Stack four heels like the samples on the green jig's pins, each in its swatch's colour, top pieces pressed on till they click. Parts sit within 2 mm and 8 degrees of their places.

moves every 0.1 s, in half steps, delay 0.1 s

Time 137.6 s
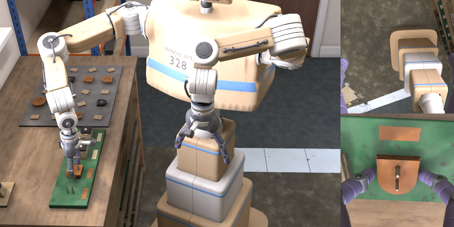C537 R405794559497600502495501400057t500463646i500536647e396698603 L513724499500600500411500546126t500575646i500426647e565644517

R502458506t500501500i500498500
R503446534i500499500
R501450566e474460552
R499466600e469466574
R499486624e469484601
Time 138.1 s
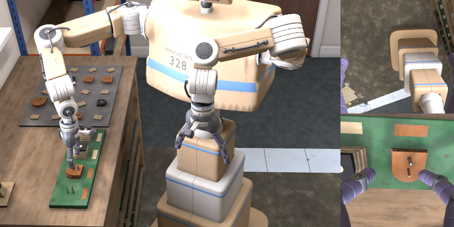C537 R405785566497600501495501400057t500463646i500536647e392692610 L513724499500600500411500546126t500575646i500426647e566644517

R500496634e476498612
R500498634502500498500
R500498636
R500498636500500498500
R502496636
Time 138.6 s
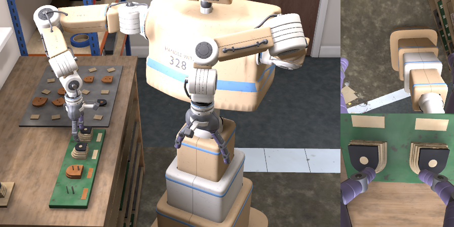C537 R405784596497600501495501400057t500463646i500536647e387691642 L513724499500600500411500546126t500575646i500426647e565644517

R500496636
R500498632
R500498632
R502496632
R506496634500500498500
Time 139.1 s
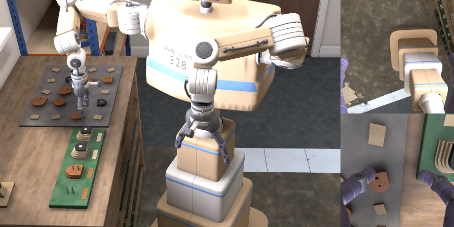C537 R404784635498600500495500400057t500463646i500536647e403691682 L513724499500600500411500546126t500575646i500426647e565644517

R512498637
R518498633e624478571
R526498632e616462552
R534498630500500500500e592434527
R538496628e558418504
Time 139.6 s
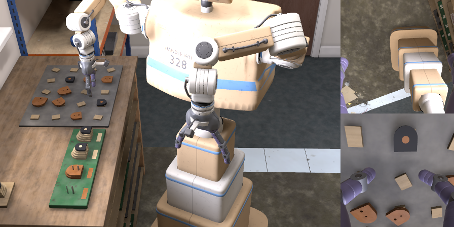C537 R408784671500600500495500400056t500463646i500536647e436683706 L513724499500600500411500546126t500575646i500426647e565644517

R537498626e533420492
R535510620e511444489
R530522608e495476492
R520528575e482500495
R509528541e478512498
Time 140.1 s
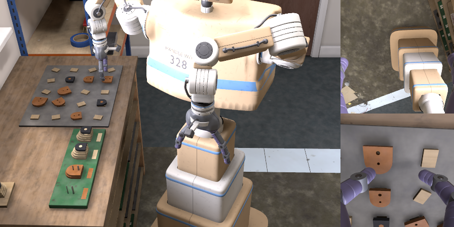C537 R417787702500600500495500400056t500463646i500536647e444667705 L513724499500600500411500546126t500575646i500426647e565644517

R505518518e484512499
hold
hold
hold
hold
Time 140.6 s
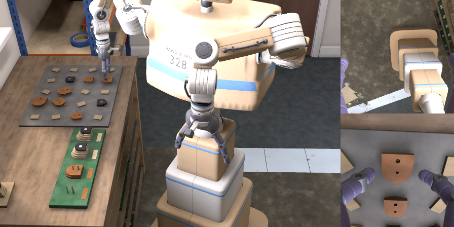C537 R418791708500600500495500400056t500463646i500536647e441669705 L513724499500600500411500546126t500575646i500426647e565644517

hold
hold
R500498500
hold
R502498500
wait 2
R504510500
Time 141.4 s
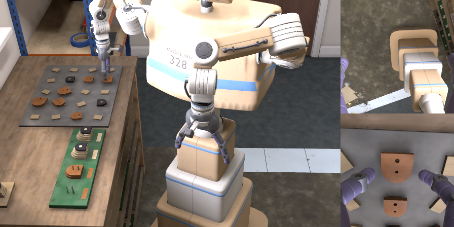C537 R418791708500600500495500400056t500463646i500536647e441669705 L513724499500600500411500546126t500575646i500426647e565644517

R504522502
R504526502
R504524502t500505500i500495500
R504516500
R502506500t500505500i500495500
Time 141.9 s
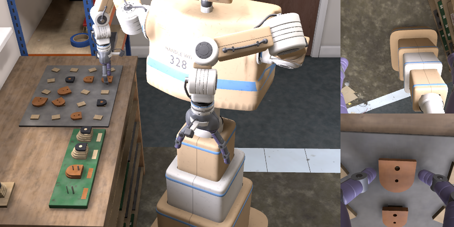C537 R419797708500600500495500400053t500465646i500534647e440674706 L513724499500600500411500546126t500575646i500426647e565644517

R502500500t500506500i500495500
Rt500506500i500494500
R502498502t500501499i500498499
R502496502t500503498i500493498
R502482500t500505498i500490497
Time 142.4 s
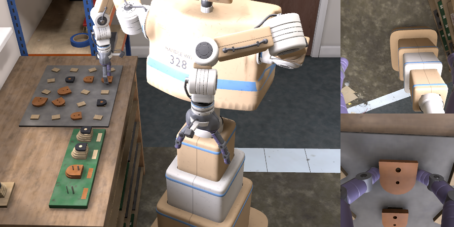C537 R419798708500600500495500400045t500470646i500531647e440675706 L513724499500600500411500546126t500575646i500426647e565644517

R502464498t500506499i500491498
R499442486e493444482
R493430466t500506499e469424466
R485448427e449440460
R478474393
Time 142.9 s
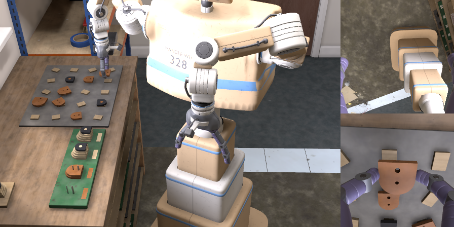C537 R417786703500600501495501400044t500470646i500530646e437664702 L513724499500600500411500546126t500575646i500426647e565644517

R475490376
R475496376
R475498378
R475498376
R474498372e427542459
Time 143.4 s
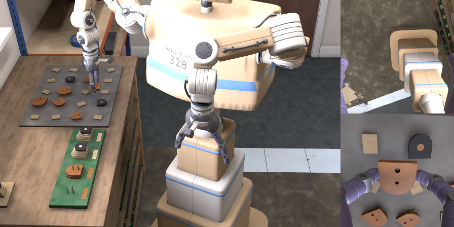C537 R410784670500600500495500400044t500470646i500530646e421662693 L513724499500600500411500546126t500575646i500426647e565644517

R475498374
R473498376
R473498376
R473498374
R475498376
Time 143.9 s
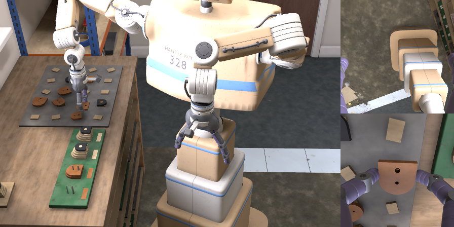C537 R402784636500600500495500400044t500470646i500530646e401676679 L513724499500600500411500546126t500575646i500426647e565644517

R479496373
R483496373
R489498372500500500500e469570384
R494498370e477546377
R501496374e486520371
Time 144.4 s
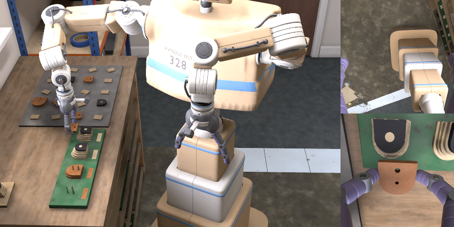C537 R396784602501600500494500400044t500470646i500530646e389697654 L513724499500600500411500546126t500575646i500426647e565644517

R509498373e496502364
R513498377e506486367
R511496381e517476372
R511494403e521472400
R508496425e522476420
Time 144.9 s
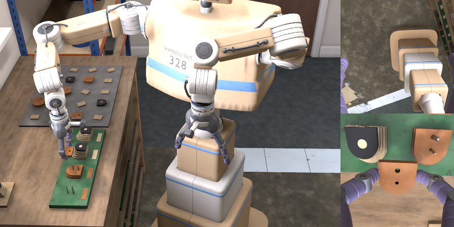C537 R397784569501600501495501400044t500470646i500530646e389697621 L513724499500600500411500546126t500575646i500426647e566644517

R507496453e518486445
R506496467
R505498484
hold
R504496502
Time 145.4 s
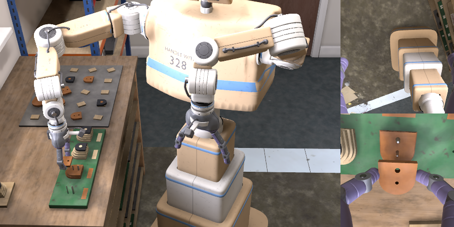C537 R398784559500600500495500400044t500470646i500530646e393693608 L513724499500600500411500546126t500575646i500426647e566644517

hold
hold
R510498501500500502500
R520500501
R532502502500500504500e507500483
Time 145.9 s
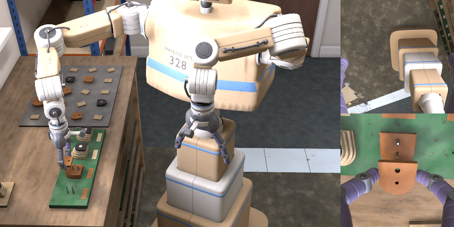C537 R399784559500600500495500400044t500470646i500530646e393693608 L513724499500600500411500546126t500575646i500426647e566644517

R536504501500502504500e508494479
R530506502502502504500e510496479
R520508503
R510510501
R504510502
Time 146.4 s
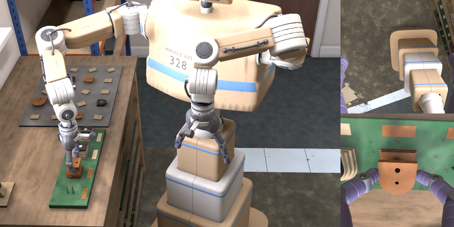C537 R406787559497600501494501400044t500470646i500530646e394693604 L513724499500600500411500546126t500575646i500426647e565644517

R502510502
R502510502
R504512502
R502514502t500505499i500494499
R502510502t500502500i500498500
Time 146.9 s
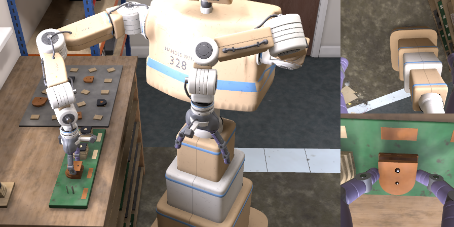C537 R406791559497600501494501400044t500470646i500530646e395695604 L513724499500600500411500546126t500575646i500426647e565644517

R502506502t500499500i500501500
Rt500497500i500503500
Rt500496500i500504500
hold
Rt500498500
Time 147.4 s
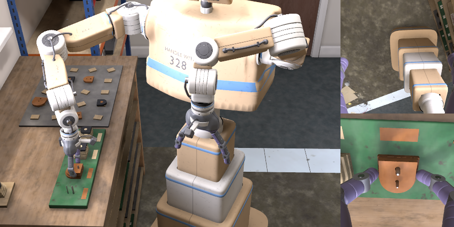C537 R406792559497600501494501400050t500466646i500533646e395696603 L513724499500600500411500546126t500575646i500426647e565644517

hold
Rt500499500
hold
R504496502
hold
R502496502
R502496502
hold
R502486502t500503500i500496500
R502468502t500506499i500491499
R500458522t500503500i500496500
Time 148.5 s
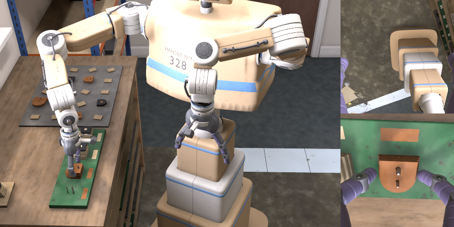C537 R406792559497600501494501400052t500465646i500534647e395696604 L513724499500600500411500546126t500575646i500426647e565644517

R494458559t500499500i500502500
R487468595
R483484618
R482496630500500498500
R480498634
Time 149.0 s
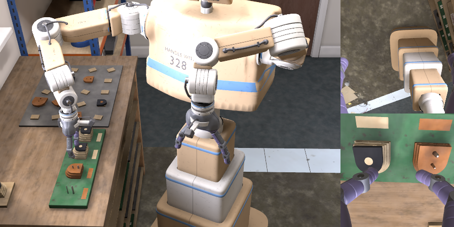C537 R403784577497600501494500400050t500467646i500533646e388692621 L513724499500600500411500546126t500575646i500426647e566644517

R482498634
R482498632
R482496630
R482496630
R480498634500500500500e562494636
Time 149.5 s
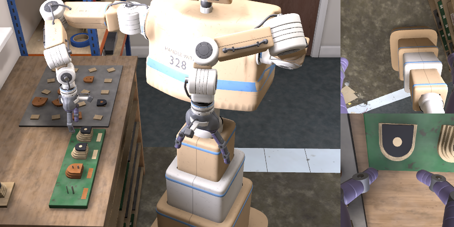C537 R398784612498600500494500400050t500466646i500533646e390691658 L513724499500600500411500546126t500575646i500426647e566644517

R480498634e576496627
R482496634e587496614
R486496633502500500500e589492598
R492498631e586490578
R496498635e587486566
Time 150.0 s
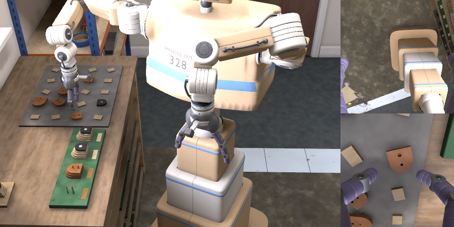C537 R393784647499600500494500400050t500466646i500533646e411690691 L513724500500600500411500546126t500575646i500426647e565644517

R504496636500500500500e588482556
R510496634e581486542
R516498635
R520498631502498500500
R521504625
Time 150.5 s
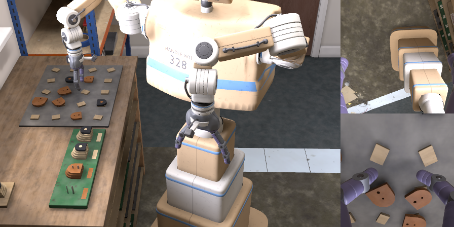C537 R394784682499600499494499400050t500466646i500533646e434685705 L513724499500600500411500546126t500575646i500426647e565644517

R518518613e514476503
R513528591e494480496
R504530560
R502522528
R503510510
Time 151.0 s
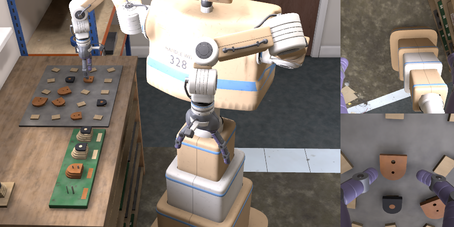C537 R398789708500600500494500400050t500466646i500533646e438682706 L513724499500600500411500546126t500575646i500426647e565644517

hold
hold
hold
hold
hold
R500498498
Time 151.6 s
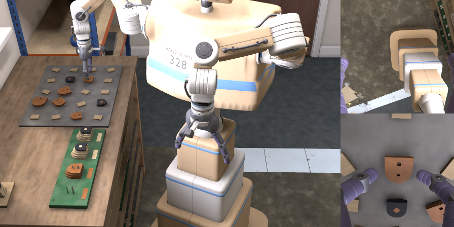C537 R398791709500600500494500400050t500466646i500533646e438683706 L513724499500600500411500546126t500575646i500426647e565644517

hold
hold
hold
R502508500
R502520500
R502526500
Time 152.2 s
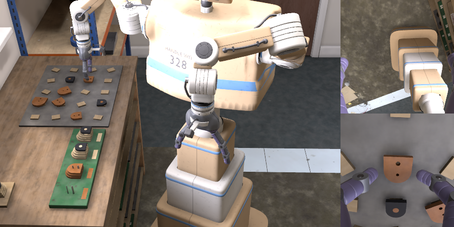C537 R397792709500600500494500400050t500466646i500533646e438684706 L513724499500600500411500546126t500575646i500426647e565644517

R502524500t500505500i500495500
R504516500
R504506500t500505500
R502500502498500500500t500505500i500495500
Rt500505500i500495500
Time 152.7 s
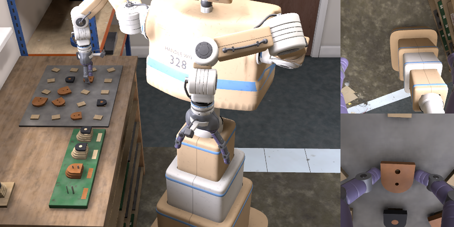C537 R397798709500600500494500400042t500471646i500529646e436688706 L513724499500600500411500546126t500575646i500426647e565644517

R502498500500500500500t500501500i500497500
R502494500t500504499i500492498
R502482500
R502464498t500507498i500491498
R503442486
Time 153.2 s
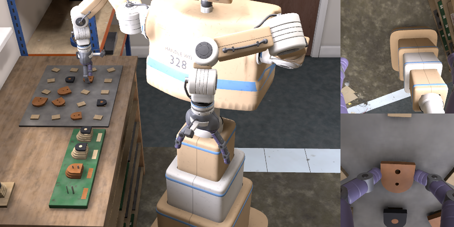C537 R397797709500600500494500400039t500472646i500528646e436687706 L513724499500600500411500546126t500575646i500426647e565644517

R501430466
R497444426i500491498e487450489
R492472392
R491490374
R492496368
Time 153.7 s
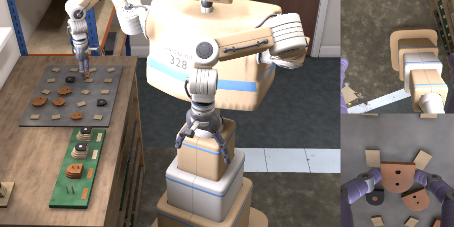C537 R396784695500600500494500400038t500473646i500528646e435676704 L514724499500600500411500546126t500575646i500426647e565644517

R495498372
R495498372
R493498372e420532452
R491496372
R491496372
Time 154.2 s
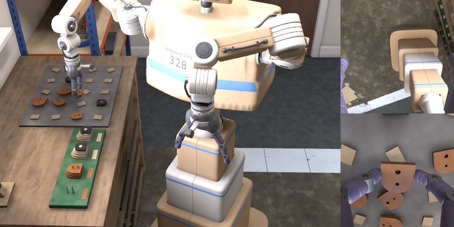C537 R393784660500600500495500400038t500473646i500528646e417681695 L513724499500600500411500546126t500575646i500426647e565644517

R495498374
R493498374
R493496372498500500500
R496496370
R503496373
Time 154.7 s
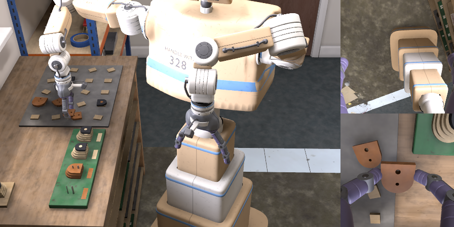C537 R390784626500600500495500400038t500473646i500528646e396689672 L513724499500600500411500546126t500575646i500426647e565644517

R508496371e460518371
R513496373
R519496374
R527498376
R531498375e510498365
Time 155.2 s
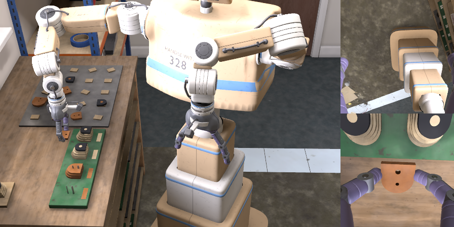C537 R391784592500600500494500400038t500473646i500528646e387693640 L513724499500600500411500546126t500575646i500426647e566644517

R529496384e519486376
R525494406
R521496428
R515496453
R512498469
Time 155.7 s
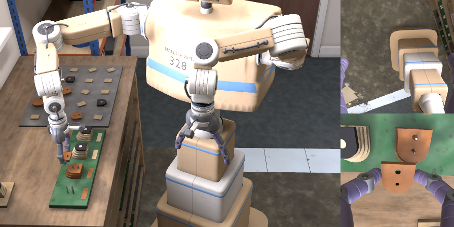C537 R397784564500600500495500400038t500473646i500528646e391693612 L513724499500600500411500546126t500575646i500426647e566644517

R507496485
hold
hold
hold
hold
hold
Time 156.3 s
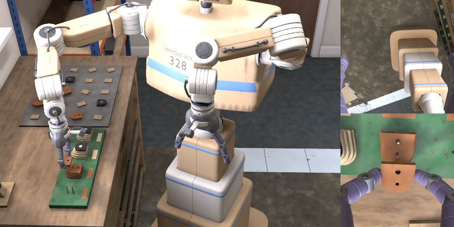C537 R399784559500600499495499400038t500473646i500528646e392693608 L513724499500600500411500546126t500575646i500426647e566644517

hold
R504496504
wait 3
R510498501
R520500501
R530502500500500502500
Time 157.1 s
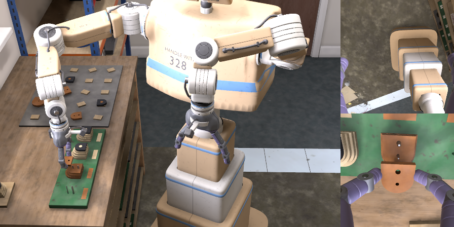C537 R399784560500600499495499400038t500473646i500528646e392693609 L513724499500600500411500546126t500575646i500426647e566644517

R536506499
R532508500500500502500
R522510500
R510510499
R504510502
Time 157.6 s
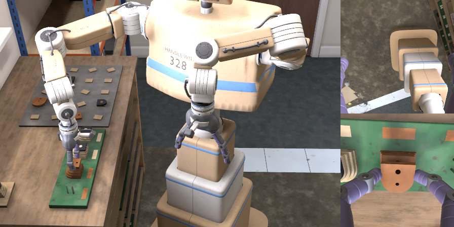C537 R406786559498600500495500400038t500473646i500528646e394695606 L513724499500600500411500546126t500575646i500426647e565644517

R502510502
R502510502t500504499i500493498
R502508502t500501500i500498500
R502504502t500499500i500501500
Rt500497500i500503500
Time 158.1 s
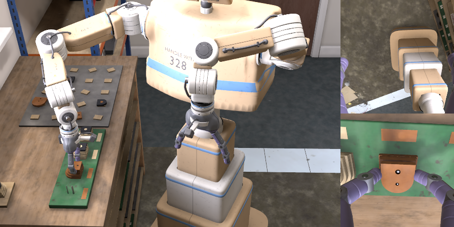C537 R406790559499600500495500400040t500472646i500528647e394697606 L513724499500600500411500546126t500575646i500426647e565644517

Rt500496500i500504500
hold
Rt500497500
R502494502t500499500i500499500
R502478504i500499500
R501464514e494470504
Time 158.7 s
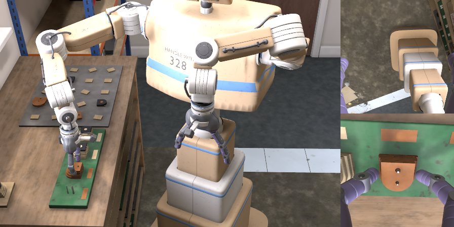C537 R406790559499600500495500400048t500468646i500532647e394697606 L513724499500600500411500546126t500575646i500426647e565644517

R498466550e482464531
R493474591
R489486621
R488494631
R488498633
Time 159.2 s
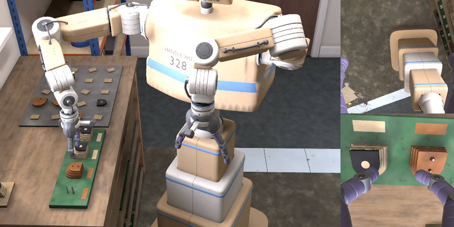C537 R404784576498600499494499400047t500468646i500531647e388691621 L513724499500600500411500546126t500575646i500426647e566644517

R488498635
R490496631
R490496631
R486498637
R486498635
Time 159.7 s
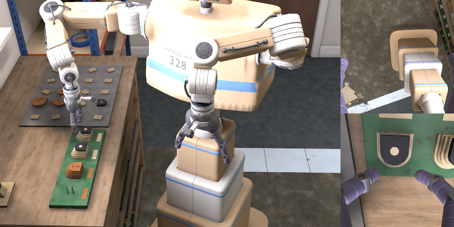C537 R401784611498600499495499400047t500468646i500531647e390691658 L513724499500600500411500546126t500575646i500426647e565644517

R486496635502500500500
R486496635e587488620
R484496634e594490603
R480498632e590488580
R474498630502500500500e581486560
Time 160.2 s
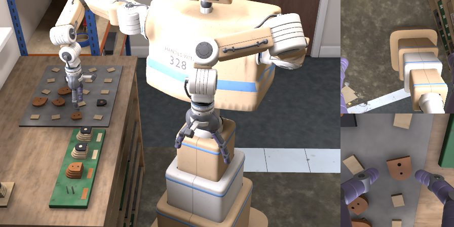C537 R397784647499600500495499400047t500468646i500531647e412689692 L513724499500600500411500546126t500575646i500426647e565644517

R469498629
R461496629
R455496626500500500500
R449496626
R449498620
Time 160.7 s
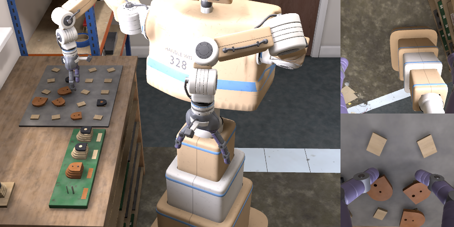C537 R389784678500600500494500400047t500468646i500531647e428684702 L513724499500600500411500546126t500575646i500426647e565644517

R454510612
R461524597e464530481
R473530572e469538482
R487530541e477536488
R497518516e487520493
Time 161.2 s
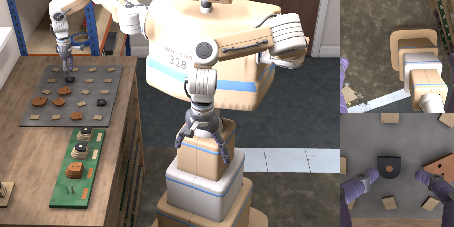C537 R377787707500600499494499400047t500468646i500531647e422688699 L513724499500600500411500546126t500575646i500426647e565644517

hold
R502498500
R502498500502500500500
hold
R502500500
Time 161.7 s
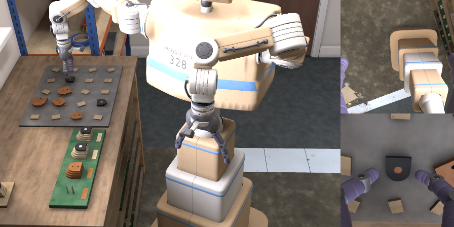C537 R376791710500600500494500400047t500468646i500531647e420690698 L513724499500600500411500546126t500575646i500426647e565644517

R502510500
R504520498
R502526498
R502524498t500505500i500495500
R502514500
